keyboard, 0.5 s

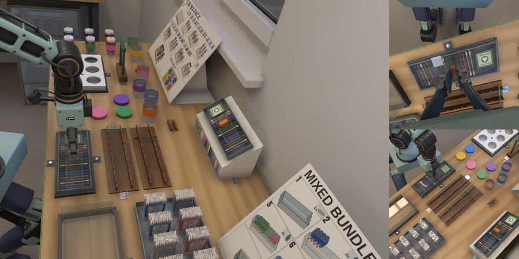R -217 657 645, 0 100 0, -29 0 96, 13. Camera 701, 11 63 77, 98 -18 0

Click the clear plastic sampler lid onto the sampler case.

> r11 x13
